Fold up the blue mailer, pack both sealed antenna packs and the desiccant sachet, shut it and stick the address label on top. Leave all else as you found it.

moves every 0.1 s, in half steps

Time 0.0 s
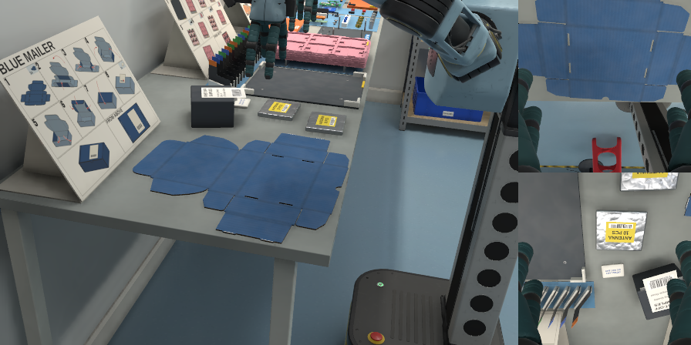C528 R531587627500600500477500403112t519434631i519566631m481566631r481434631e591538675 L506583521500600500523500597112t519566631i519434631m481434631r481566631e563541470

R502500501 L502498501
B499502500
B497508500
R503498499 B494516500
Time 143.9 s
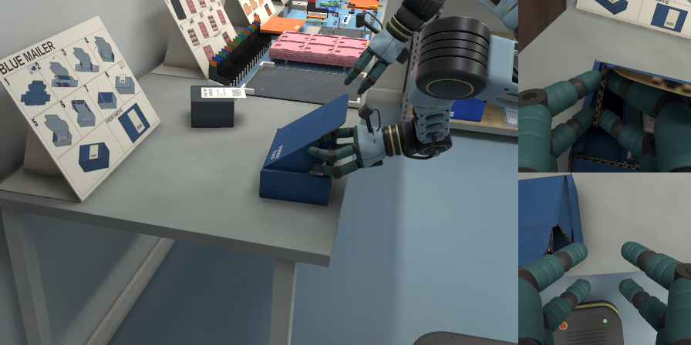C528 R559602554455588514527498596026t518479631i519521631m481521631r481479631e623542611 L533623501406531512507481598000t519505629i519492629m481485630r481499627e569555439

R475470384e436472425
R465490362493490486500e414474400
R462506356e413482388 Lm500515494r500483488
R467522369
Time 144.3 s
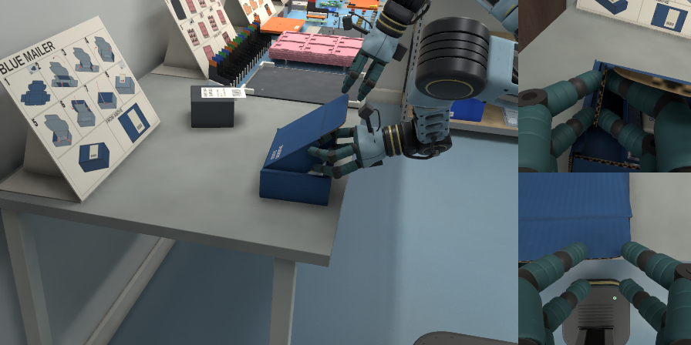C528 R554600536464593508521499598026t518479631i519521631m481521631r481479631e611538597 L533623501406531512507481598000t519505630i519492629m481485630r481499627e569555439

R471534387 Lt499489495
R480536420
R491524454
hold
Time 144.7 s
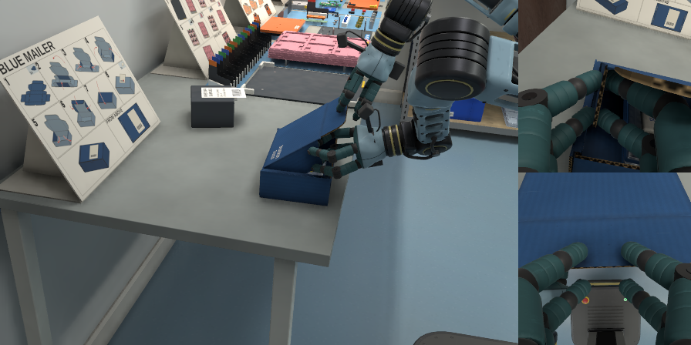C528 R550604521464593508520499598026t518479631i519521631m481521631r481479631e603539584 L533623501406531513507481598000t518505630i519492629m481485630r481499627e569555440

hold
hold
hold
Rt501500500 Lt500492497i500512494m500511496r500488492
Lt500498499i500504499m500503499r500496498
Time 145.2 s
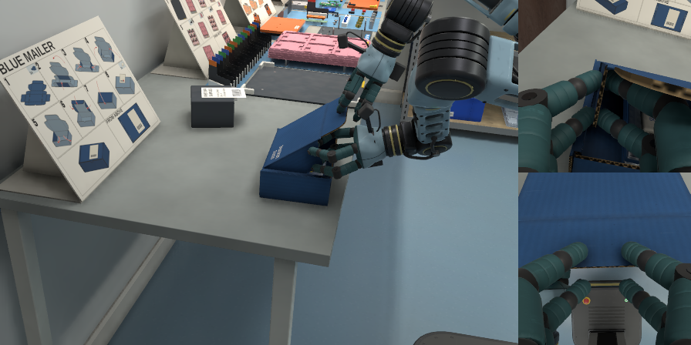C528 R550605520463593508520500598026t518479631i519521631m481521631r481479631e603539584 L533623501406531513507481598000t518505630i519492629m481485630r481499627e569555439

Lt500501500i500499500m500499500r500501500
Lt500503500i500497500m500497500r500504500
R500500500 Lt500506500i500494500m500495500r500507501
Rt499500500 Lt500514500i500486501m500490500r500518502
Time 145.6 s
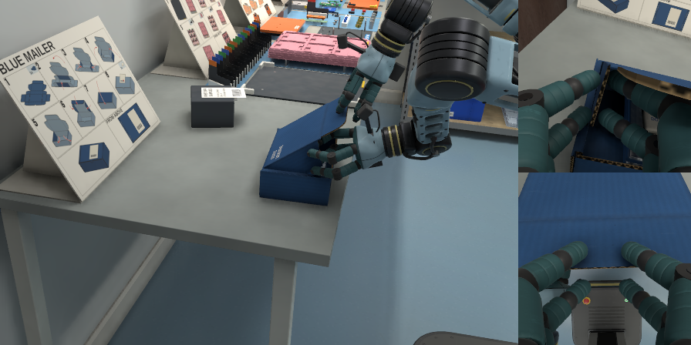C528 R550605520463593508520500598026t519479631i519521631m481521631r481479631e603539584 L532624500406532512506481598007t518510630i519488629m481480631r481504628e569555439

Lt500514501i500489502m500489500r500517503
Lt500509501i500494502m500495500r500514503
Lt500505501m500502500
Ri500500501 Lm500506500r500504501
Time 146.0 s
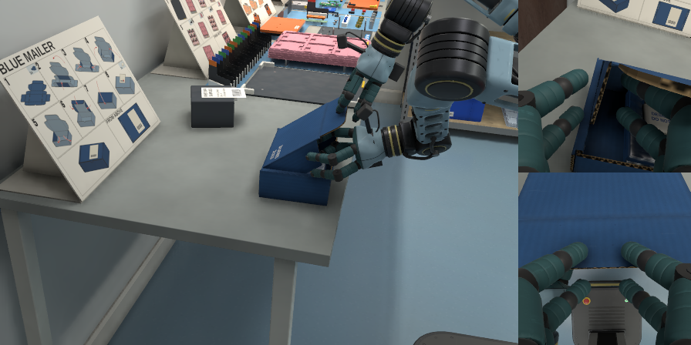C528 R550605520463593508520500598026t518479631i519521631m481521631r481479631e603539584 L532624500406532512506481598025t518521631i519479631m481473631r481519631e569555439

L506496501
L522486495499500502500
L540474490t501502501m500502500
L553466485
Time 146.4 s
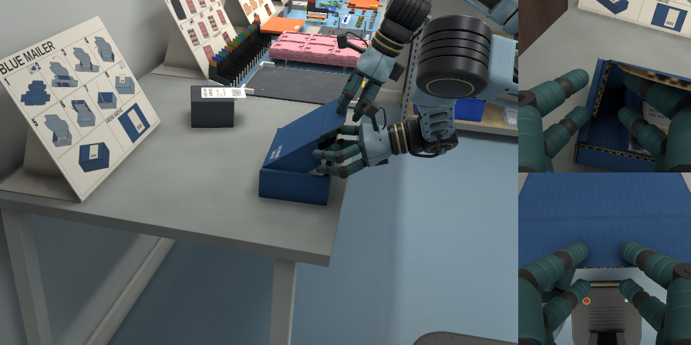C528 R550605520463593508520500598026t518479631i519521631m481521631r481479631e603539584 L536621499406531512507481598027t519523631i519480631m481479631r481521631e569554439

L552466474500496500500t501500500i500499500
L531474435500478500500t500498499
L500482402498464495500
L457488403490470475500
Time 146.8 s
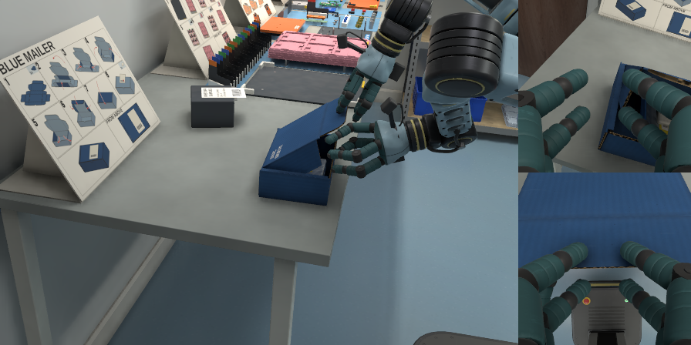C528 R550605520463593508520500598026t518479631i519521631m481521631r481479631e603539584 L540617489406533502495482598027t519522631i519479631m481479631r481521631e570552434

L421486428483492452500
L399482461482516434500e561462374
R507510499499500497500 L393480492484532426500e549492397
R529548498496498485500 L401482531487538423500e517504459
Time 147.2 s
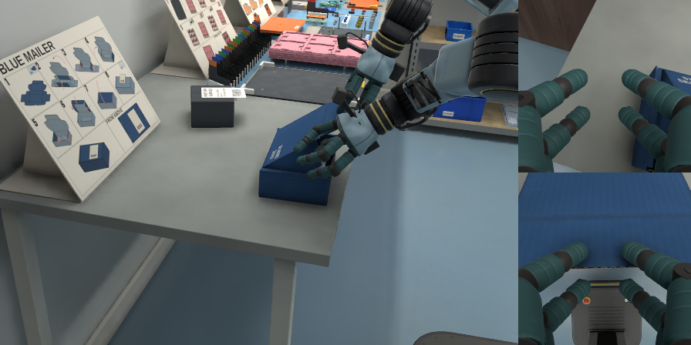C528 R551606520464593507520500598026t518479631i519521632m481521631r481479631e603539584 L524616482423564501497495600027t519521631i519478631m481479631r481521631e578547415

R549590499494496471500i500500499 L414488570490536422500
R554626499491496458500 L429496613490530422500
R547632500490496455500 L444506642489524424500
R531596499493498468500 L460520647489520430500
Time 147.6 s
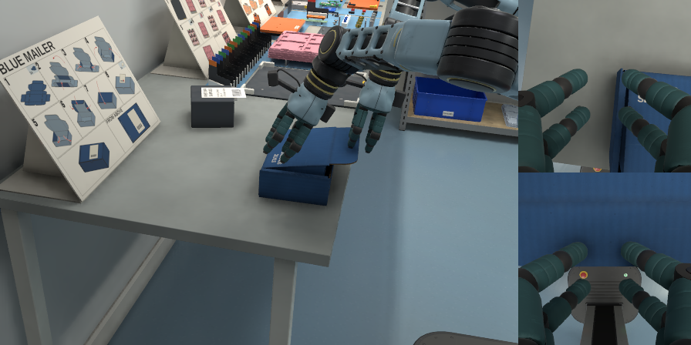C528 R558625519485599503518500598026t518479631i519521631m481521631r481479631e598548585 L512617498458591504511501599027t519521631i519478631m481479631r481521631e573548427

L474538631492518441500
R510514498498500495500t501500500 L490556588496512461500
R505502498 L501566545
L504552515
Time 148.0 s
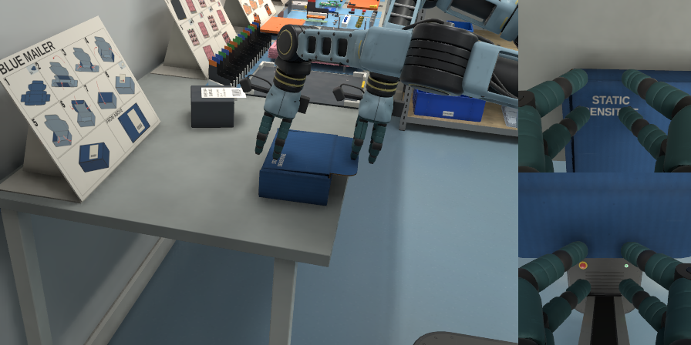C528 R560629519489599502518500598026t519479631i519521631m481521631r481479631e597552585 L510626512480598503518500598027t519521631i519478631m481479631r481521631e568558450

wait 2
Rt499500500
hold
L503504499
Lr500501500
R502504501
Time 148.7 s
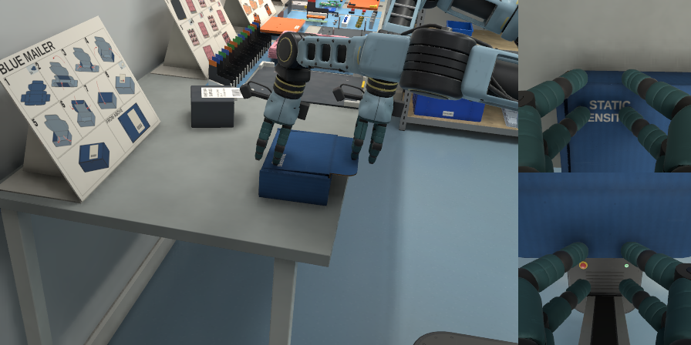C528 R560629519489599502518500598026t518479631i519521631m481521631r481479631e597552585 L510628512480598504518500598027t519521631i519478631m481479631r481521631e568560450

R503518499501500498500
R503534499500502496500 Lm500499501
R498544499499502493500
R497544501t500499501 L499500502
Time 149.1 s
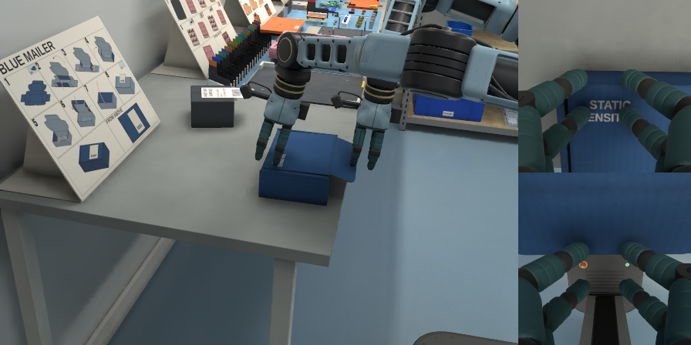C528 R560633519492600501519500598025t518480630i519521630m481521631r481479631e596554584 L510628512479598504518500598027t519521631i519478631m481479631r481521631e568560450

R497536501i500500501 L481490507500500504500
L459482512503502508500
L441488517503502512500
Rt500498501 L440506516503502512500
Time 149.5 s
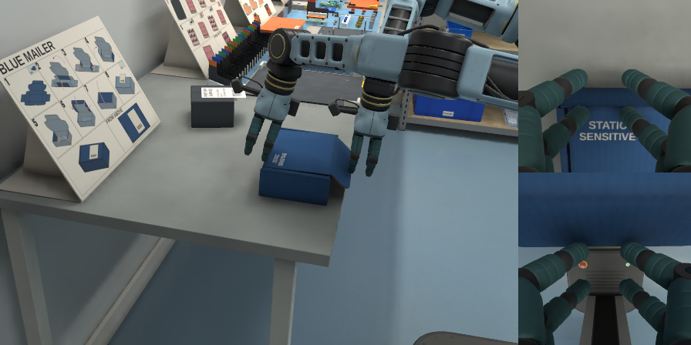C528 R559636519492600501519500598025t518480631i519520631m481521631r481479631e595556584 L503626514476597505519500598027t519521631i519478631m481478632r481521631e568561454

Ri500501501 L459532512m500501499
L482546505
L504542500
R503506499501500498500t501498500 L515528496
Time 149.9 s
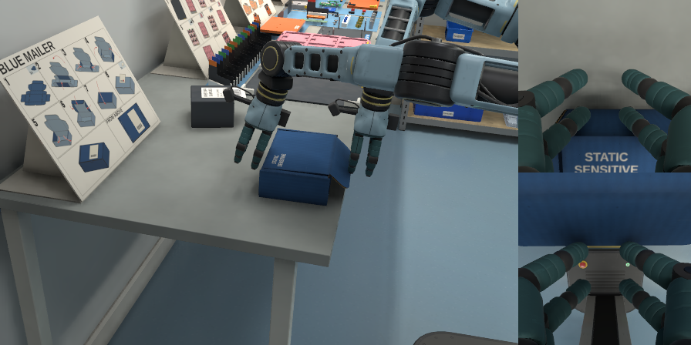C528 R559636519492600501519500598025t518479631i519520631m481521631r481479631e595556584 L500632515473596505519500598027t519521631i519478631m481479631r481521631e568566458

R505514498500500496500 L515514496
R507524499i500502500e496508494
R507532499
R504532502i500502500
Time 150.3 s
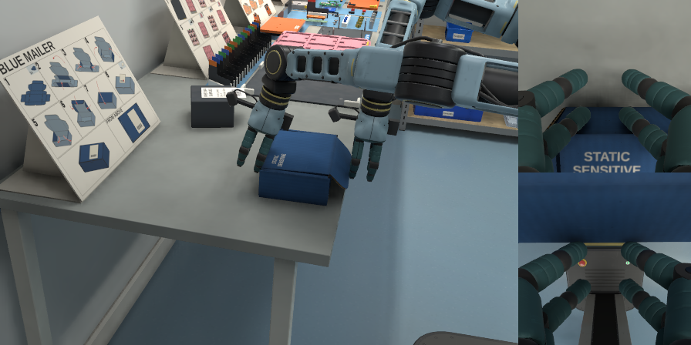C528 R560640519494600501518500598027t519478631i519521631m481521631r481479631e595557583 L501633515473596506519500598027t519521631i519478631m481479631r481521631e568566457

R495518502500500504500
R485500504501500512500 Lm500499501
R480480504503500517500
R475468506503500517500
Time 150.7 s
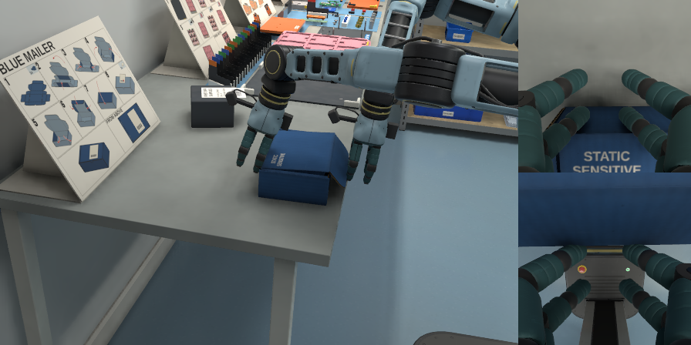C528 R559640519489599502518500598028t519478631i519522631m481521631r481479631e595557582 L501633515473596506519500598027t519521631i519478631m481479631r481521631e568566457

R473458505503500517500i500499500
R471456506502500514500t500500501
R471454506503500512500 Lr500500501
R471456506t499500500i500499500 L504502500500500500500
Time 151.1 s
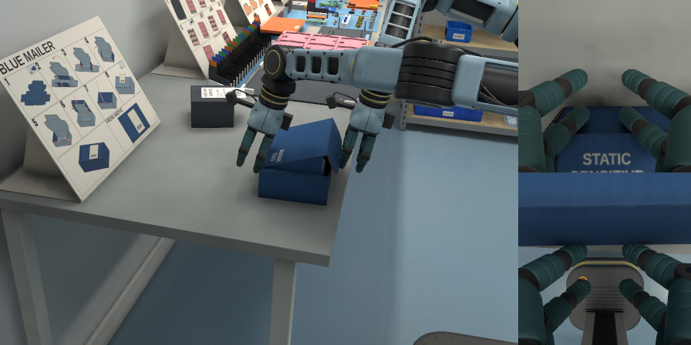C528 R554633520481598503518500598028t519478632i519522631m481521631r481479631e596553583 L501633515473596505519500598027t519521631i519478631m481479631r481521631e568566457

R471464506502500501500t500500499
R469474505500500496500i500499500
R469486505
R471494504t500501500i500498500
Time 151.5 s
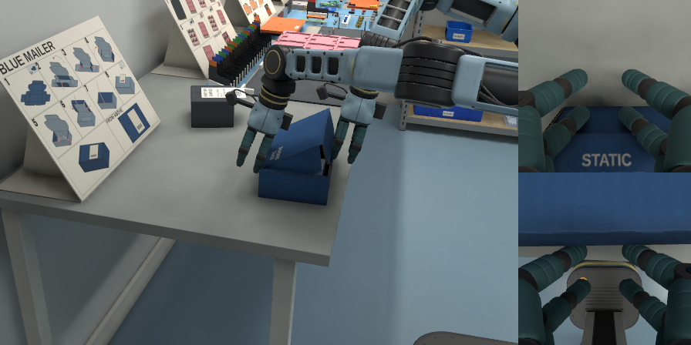C528 R549630521483598503518500598027t518478631i519522631m481521631r481479631e596553582 L501633515473596505518500598027t519521631i519478631m481478632r481521632e568566457

R480496504
Lm500501499r500500499
hold
Rt501501500
Ri500498499
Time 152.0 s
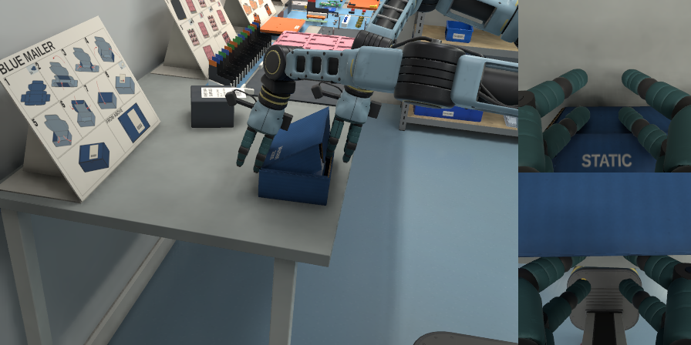C528 R547629521483598503518500598026t519479631i519521631m481521631r481479631e596553582 L501633515473596505518500598027t519521631i519478631m481479631r481521631e568566457

Lr500501500
R499500502i500498499 L505490498
R496500503 L504472497500498500500
R496500503500498500500 L511458494
L527454490499498497500
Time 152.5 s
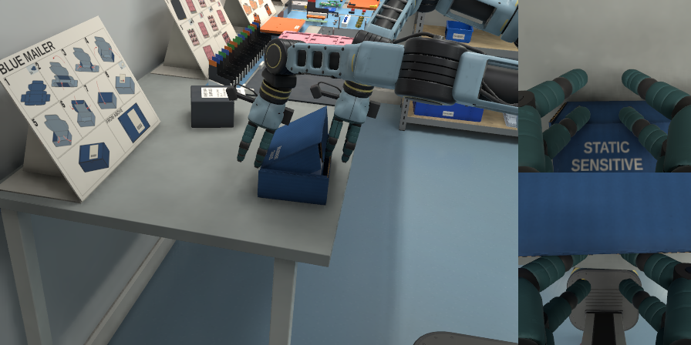C528 R547629522483598503517500598025t519479631i519520631m481521631r481479631e596554582 L501629514473596505518500598027t519521631i519478631m481479631r481521631e568564456

L544458487499498493500r500500501
R500498500 L552462487497500488500
Rt500499500i500500501 L557466487497500488500
L558470490
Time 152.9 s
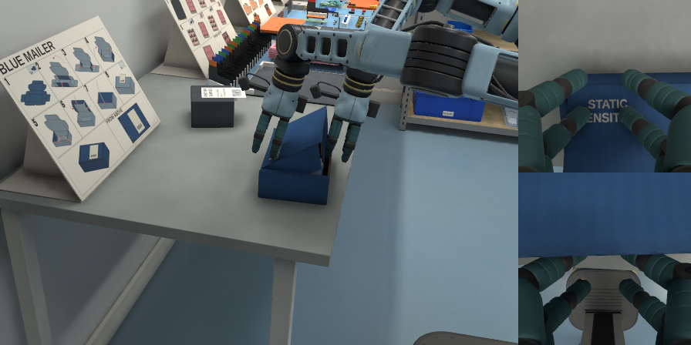C528 R547629522483598503517500599025t519479631i519520631m481521631r481479631e596554582 L509623512478597504517500599027t519521631i519478631m481479631r481521631e568559450

Ri500501500 L548480492e505472476
R503500499 L536496495
R507500499501500503500 L524508496r500501500
R514500498501500507500 L520518496
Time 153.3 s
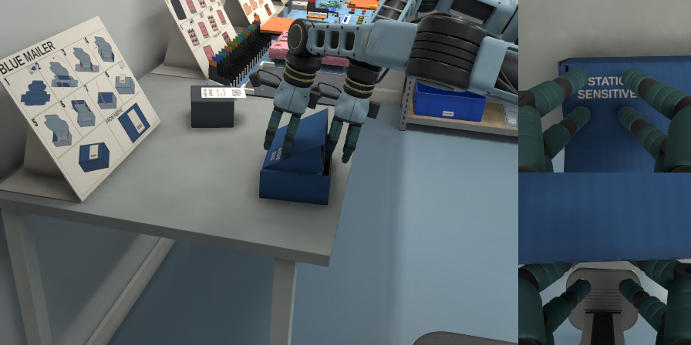C528 R547630522483598503517500599026t518479631i519521631m481521631r481479631e595554582 L515622512479598504517499599027t519521631i519478631m481479631r481520631e568555446

R529496496500500513500 L517522497
R545496493502500519500 L515522496
R565490489503500521500 L514524498
R582486486504500524500 L512524497
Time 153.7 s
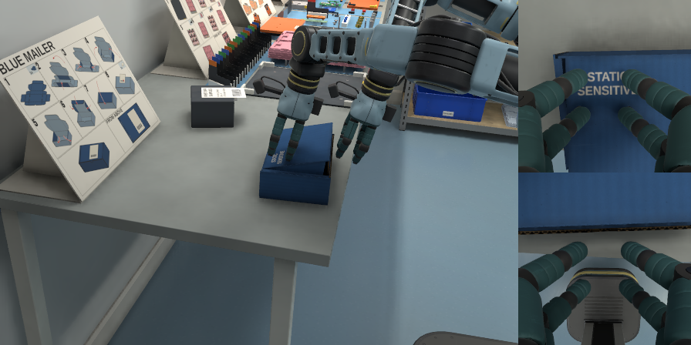C528 R554629521473596505517500599026t519479631i519521631m481521631r481479631e597550584 L517625511479598504517500599027t519521631i519478631m481479631r481520631e568555445

R575484487504500520500e514462498 L508522497r500502501
Re509474495 L507522499
L504518500m500500501
R507500499
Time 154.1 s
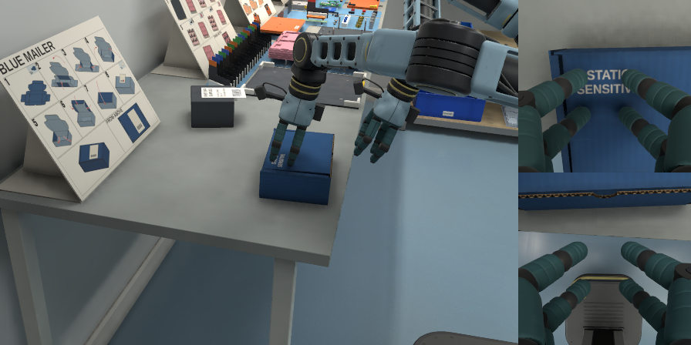C528 R562627519466594506517500599026t519479631i519521631m481521631r481479631e599545584 L517628511479598504517500599027t519521631i519478631m481479631r481521631e568557445

L502508501
Lr500502500
Lm500499500
hold
R498496510497504501500 L501498498
R482488551492514512500 L501474489501498503500r500502501
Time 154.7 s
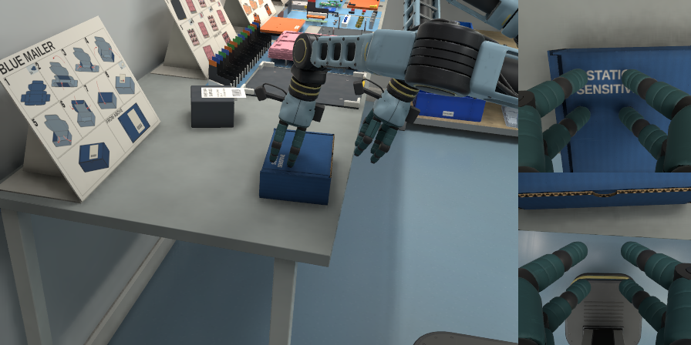C528 R562627519466594506517500599026t519479631i519521631m481521631r481479631e599545584 L517628511479598504517500598027t519521631i519478631m481479631r481521631e568557445

R467478597486526520500 L498450477501498507500m500499501
R456472630478536527500 L487436461504496515500r500500501
R452468643476538528500 L480442453504494520500r500499500
R451468645473538529500e594518615 L480462462m500501500
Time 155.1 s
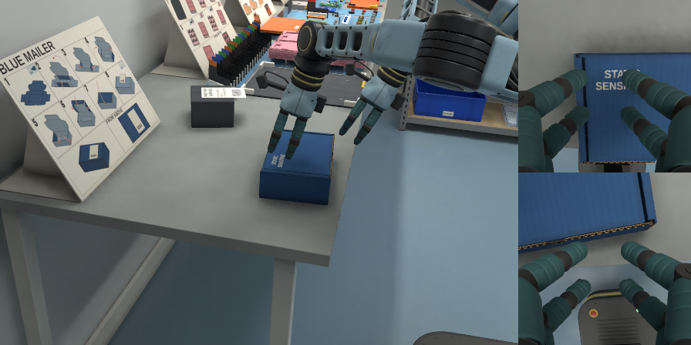C528 R556624534457590503530511595026t519479631i519521631m481521631r481479631e609546600 L516621507475597505516500599027t519521631i519478631m481478631r481523632e570552439

R449470646473538529500 L489482477r500499499
R445474644470540530500 L495494491
R440480642467540533500 L501498498499500502500
R431488638461542535500
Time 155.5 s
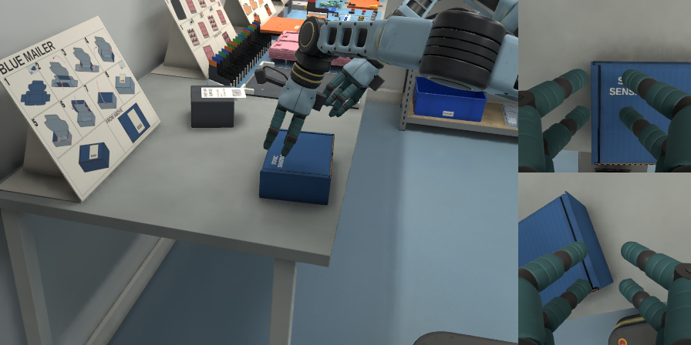C528 R546619558443582499546533583026t519479631i519521631m481521631r481479631e625551617 L514617503470595505514499599027t519521631i519478631m481479631r481521631e570551436

R420498632456544537500
R411506628449544538500e541554530
R404512625446542539500
R403514622442540539500
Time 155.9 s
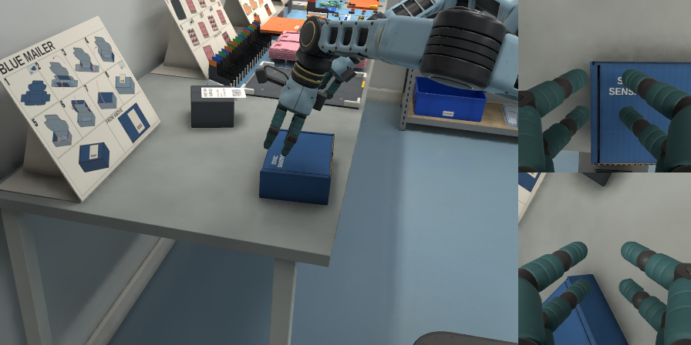C528 R530619582426567495554565553026t519479631i519521631m481521631r481479631e634561623 L514617503469595505514500599027t519521631i519478631m481479631r481521631e570551436

R403514620439536540500
R403514620436534538500
R410514610439528535500
R437510577457520526500
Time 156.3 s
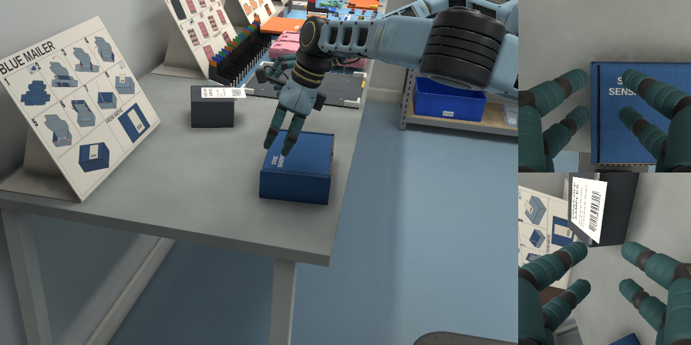C528 R513621601413548491546587516026t519479631i519521631m481521631r481479631e632570624 L514617503469595505514500599027t519521631i519478631m481479631r481521631e570551436

R468504540475510515500
L502500496
hold
hold
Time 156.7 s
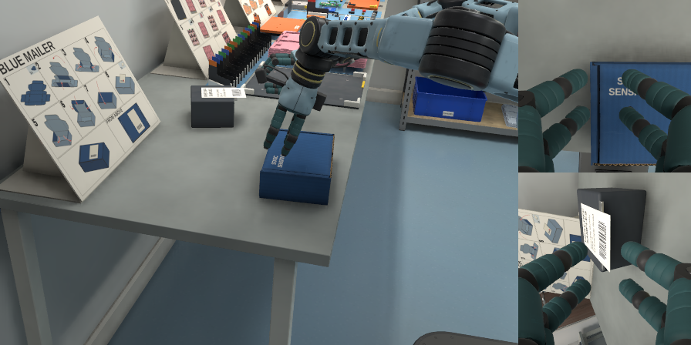C528 R509622607409541490541591504026t519479631i519521631m481521631r481479631e631574624 L514617503469595505514500599027t519521631i519478631m481479631r481521631e570551436

hold
hold
hold
R500498496 L502498496
hold
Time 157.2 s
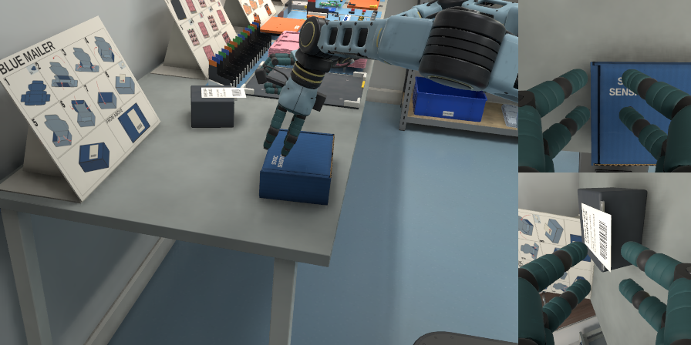C528 R509622607409541490541591504026t519479631i519521631m481521631r481479631e631575624 L514617503469595505514500599027t519521631i519478631m481479631r481521631e570551436

R500498496
hold
L501500498
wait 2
R480514495
R449540491
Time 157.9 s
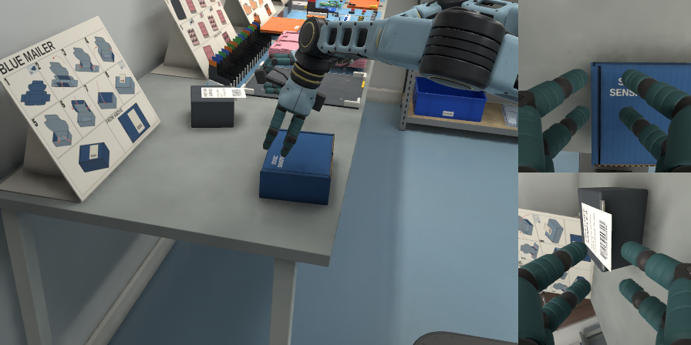C528 R508622606409541490541591504026t519479631i519521631m481521631r481479631e630575623 L514618503469595505514500599027t519521631i519478631m481479631r481521631e570551436

R424550488
R416542487
R434520489
R461502493502502501500
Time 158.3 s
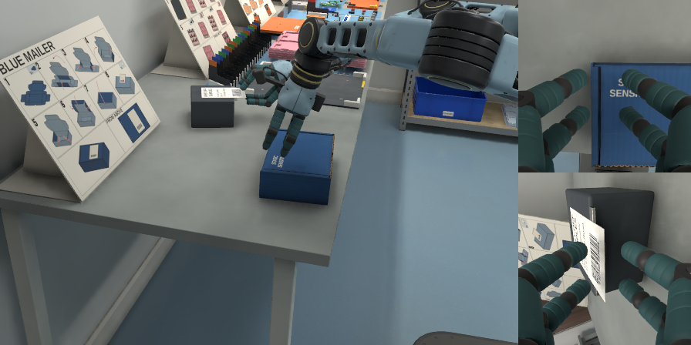C528 R495629605409541489541591504026t519479631i519521631m481521631r481479631e617578615 L513618503469595505514500599027t519521631i519478631m481479631r481521631e570551436

hold
Rt500501500i500499500
Rt500505500i500496500m500496500r500504500
hold
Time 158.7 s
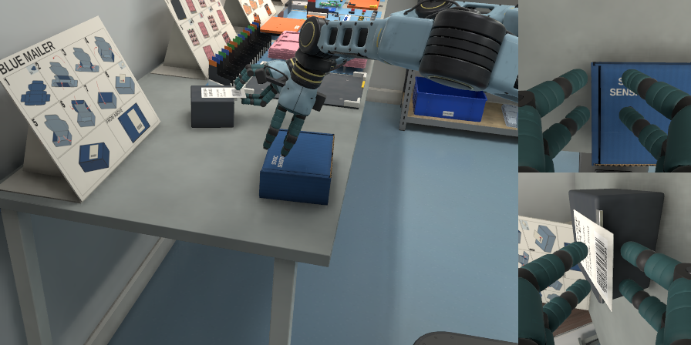C528 R493629605409541490541591504024t519480631i519520631m481520631r481480631e615578614 L514617503469595505514500599027t519521631i519478631m481479631r481521631e570551436

Rt500505500i500496500m500496500r500504500
Rt500505500i500496500m500496500r500504500
Rt500505500i500496500m500496500r500504500
Rt500505500i500496500m500496500r500504500
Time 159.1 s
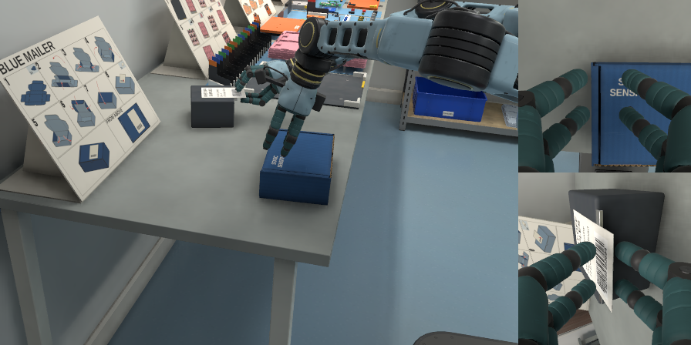C528 R493629605409541490541591504013t519486631i519516631m481515631r481485631e615578614 L514618503469595505514500599027t519521631i519478631m481479631r481521631e570551436

Rt500505500i500496500m500496500r500504500
Rt500505500i500496500m500496500r500504500
Rt500505500i500496500m500496500r500504500
Rt500505500i500496500m500496500r500504500
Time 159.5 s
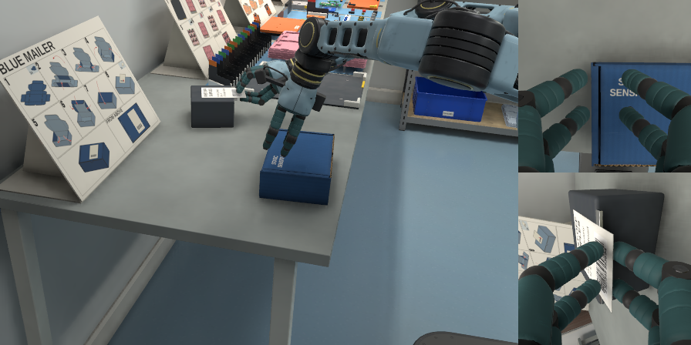C528 R493629605409541490541591504003t519492631i519511631m481511631r481489631e615578614 L514618503469595505514500599027t519521631i519478631m481479631r481521631e570551436

Ri500496500m500496500r500504500
Rt500500499i500495500m500496500r500504500
Rt500502499i500499500m500499500r500501500
Rt500506497i500494497m500494497r500505497
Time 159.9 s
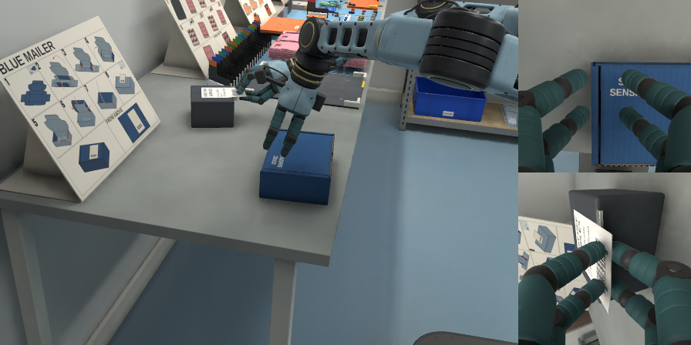C528 R493629605409541490540591504000t519493631i519509632m481508631r481492631e615578614 L514618503469595505514500599027t519521631i519478631m481479631r481521631e570551436

Rt500511495i500489494m500489494r500511494
Rt500512495i500485492m500485492r500514493
R504478497r500512494
R505448498t500511495
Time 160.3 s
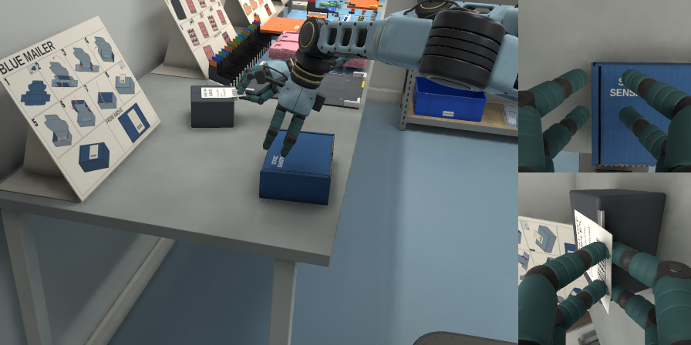C528 R493628605409541490540591505000t519495631i519508630m481507630r481495629e615578614 L514618503469595505514500599027t519521631i519478631m481479631r481521631e570551436

R508410497
R514382498
R516390499
R512430499
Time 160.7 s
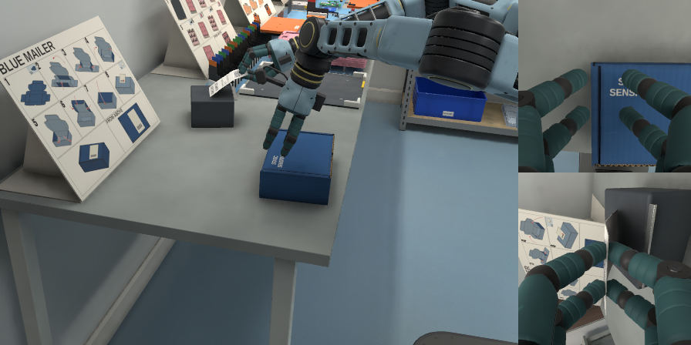C528 R494615604409540490540591505000t519496631i519507630m481506630r481495629e617564615 L514618503469595505514500599027t519521631i519478631m481479631r481521631e570551436

R506470501
R503492499
hold
hold
